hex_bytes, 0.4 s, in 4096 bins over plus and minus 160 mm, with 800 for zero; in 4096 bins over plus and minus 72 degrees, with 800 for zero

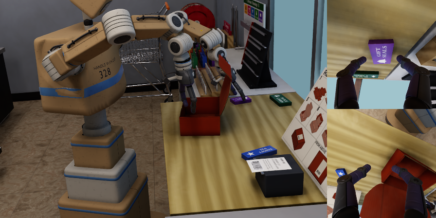R 58 520 1452, 9 99 7, -33 -4 94, 50, tips 0 -34 146, 0 32 146. L 311 634 1876, 43 89 12, -28 0 96, 73, tips 0 45 146, 0 -45 147. Base. Camera 669, -2 34 94, 100 7 0

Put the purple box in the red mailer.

8008098058008008009AA80080080080080080083C7FD8968008008006EC8007F78008007E6800800800800
